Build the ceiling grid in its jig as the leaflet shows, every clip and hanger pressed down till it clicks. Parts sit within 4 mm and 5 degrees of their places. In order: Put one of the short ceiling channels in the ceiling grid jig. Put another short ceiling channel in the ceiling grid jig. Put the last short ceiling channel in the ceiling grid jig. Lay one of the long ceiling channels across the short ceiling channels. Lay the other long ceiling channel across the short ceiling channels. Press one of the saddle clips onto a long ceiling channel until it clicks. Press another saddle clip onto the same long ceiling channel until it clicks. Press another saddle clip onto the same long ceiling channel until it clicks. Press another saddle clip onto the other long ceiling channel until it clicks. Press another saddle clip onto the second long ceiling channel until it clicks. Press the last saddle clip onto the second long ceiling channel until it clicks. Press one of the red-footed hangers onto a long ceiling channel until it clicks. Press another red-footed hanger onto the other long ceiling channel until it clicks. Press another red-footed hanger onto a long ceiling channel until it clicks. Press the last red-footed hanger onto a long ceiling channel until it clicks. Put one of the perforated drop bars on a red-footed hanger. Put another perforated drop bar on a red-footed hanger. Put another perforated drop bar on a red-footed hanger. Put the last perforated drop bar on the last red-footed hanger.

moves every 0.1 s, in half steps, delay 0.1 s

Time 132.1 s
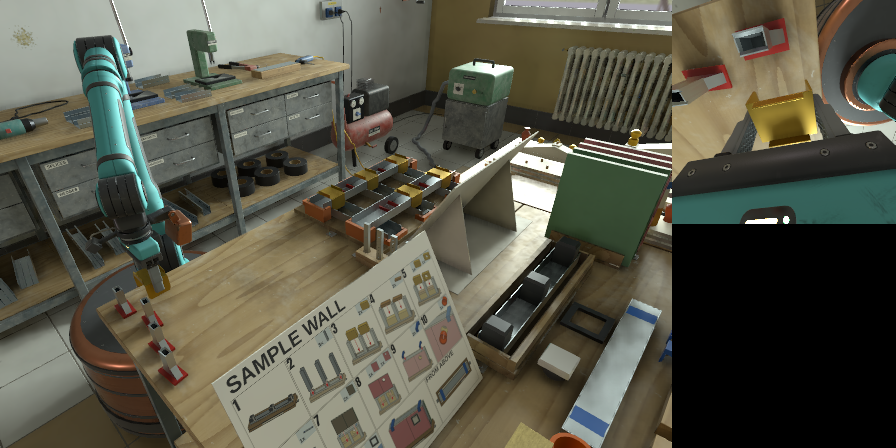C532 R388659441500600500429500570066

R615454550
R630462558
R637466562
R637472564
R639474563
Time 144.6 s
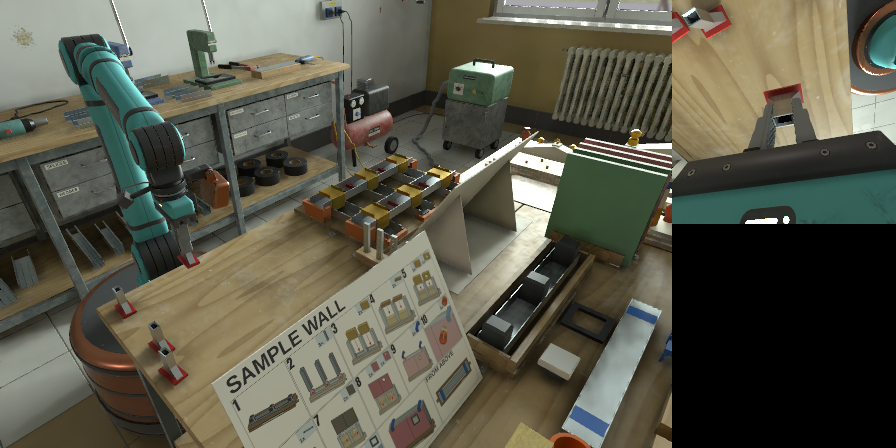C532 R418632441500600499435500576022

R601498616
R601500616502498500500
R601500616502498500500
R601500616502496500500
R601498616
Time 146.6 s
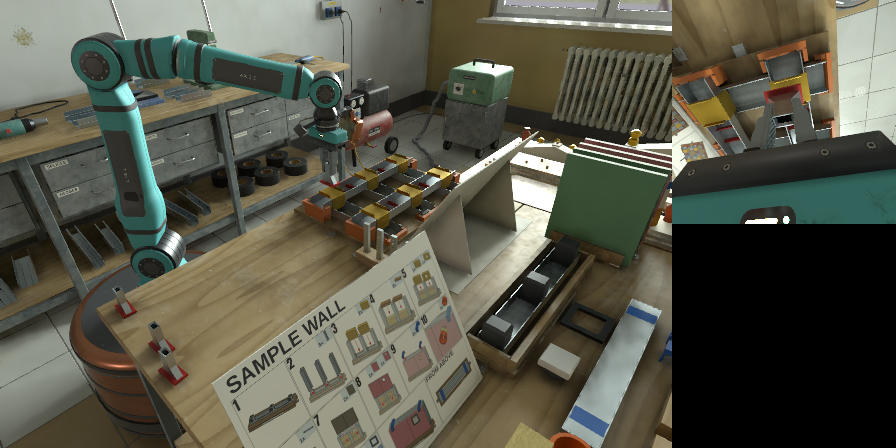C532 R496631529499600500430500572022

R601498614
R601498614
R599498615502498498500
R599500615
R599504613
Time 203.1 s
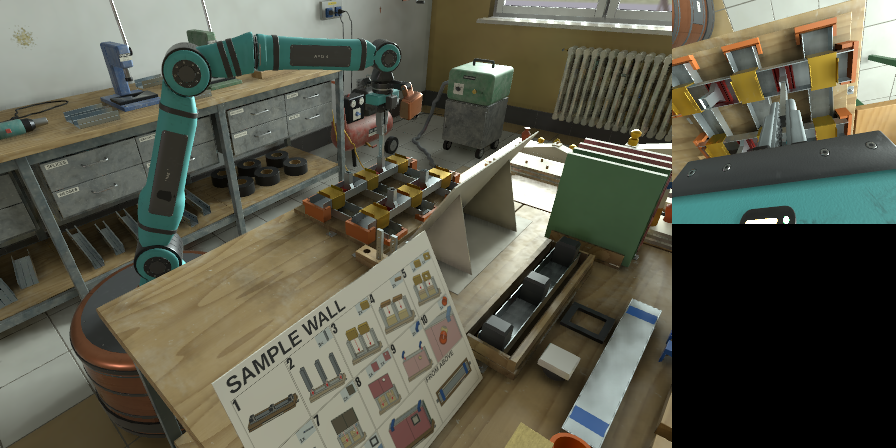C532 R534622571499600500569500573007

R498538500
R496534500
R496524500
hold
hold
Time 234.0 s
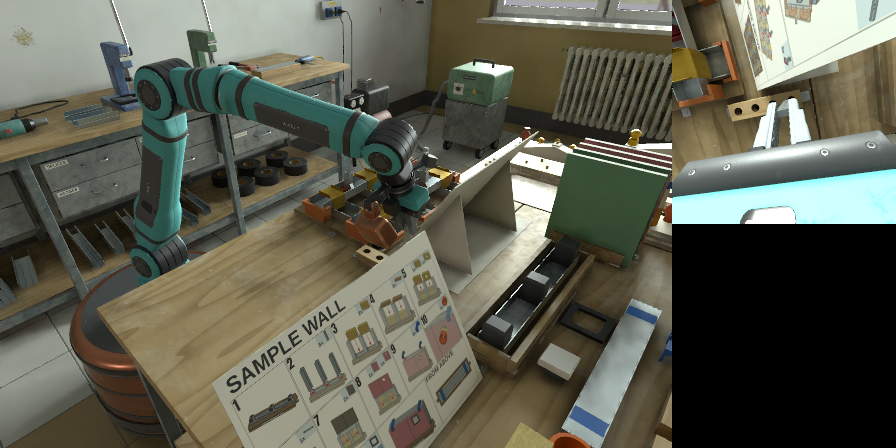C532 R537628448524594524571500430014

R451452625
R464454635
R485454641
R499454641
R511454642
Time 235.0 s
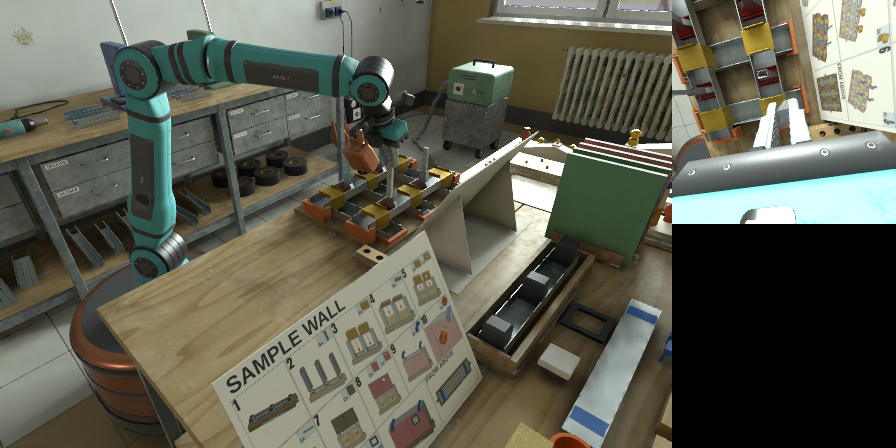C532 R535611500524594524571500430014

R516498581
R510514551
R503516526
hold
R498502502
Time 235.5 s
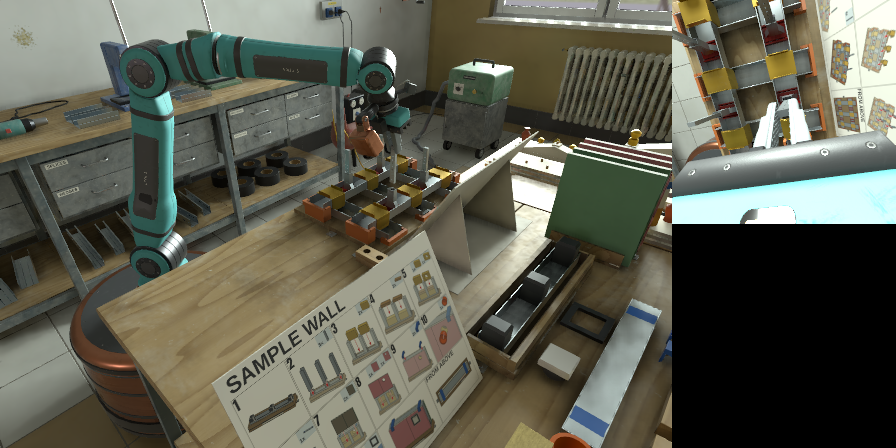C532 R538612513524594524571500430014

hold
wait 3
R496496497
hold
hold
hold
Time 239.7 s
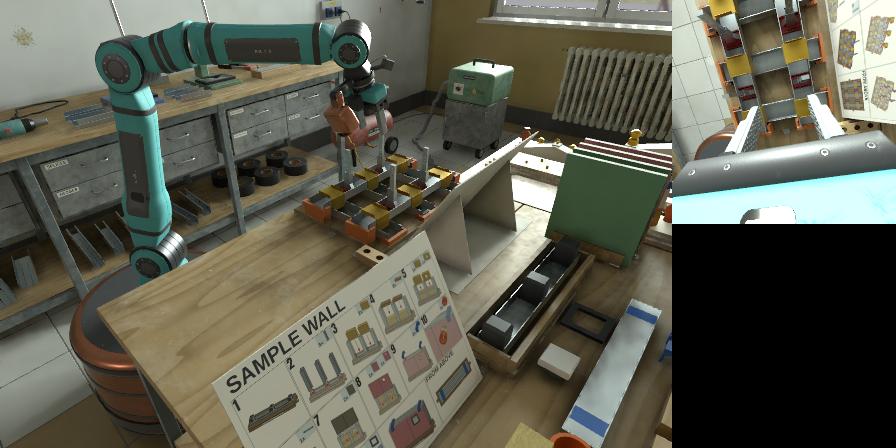C532 R523597514524594524571500430060

hold
hold
hold
hold
hold
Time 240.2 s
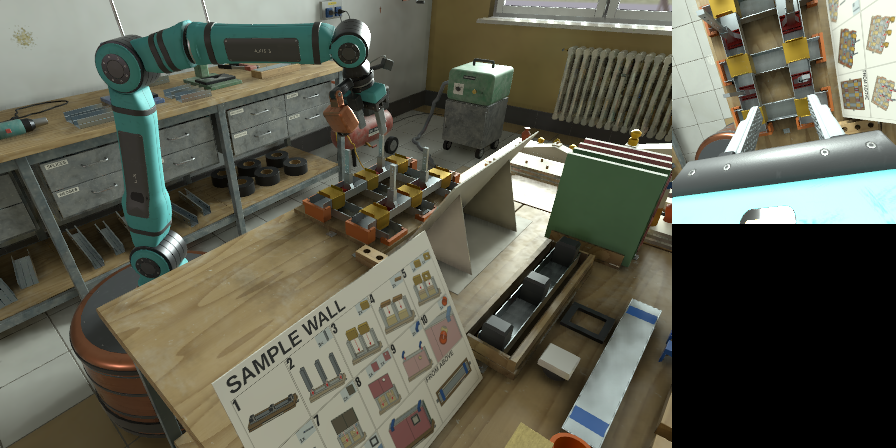C532 R523597514524594524571500430060

hold
hold
hold
hold
hold
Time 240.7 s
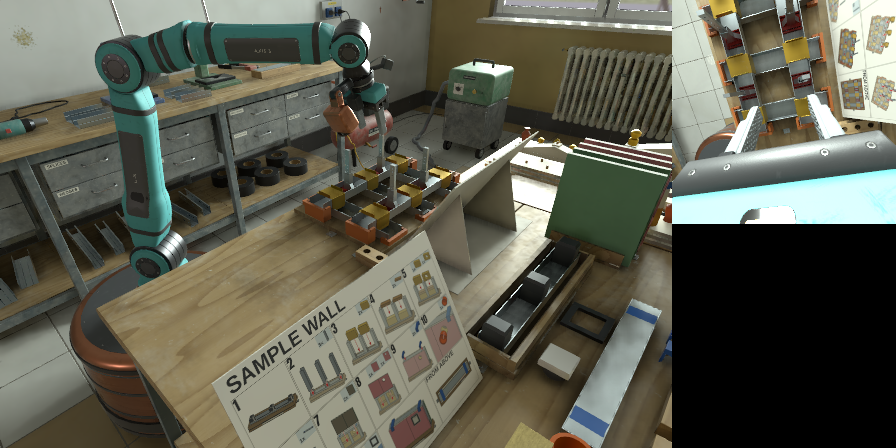C532 R523597514524594524571500430060

done
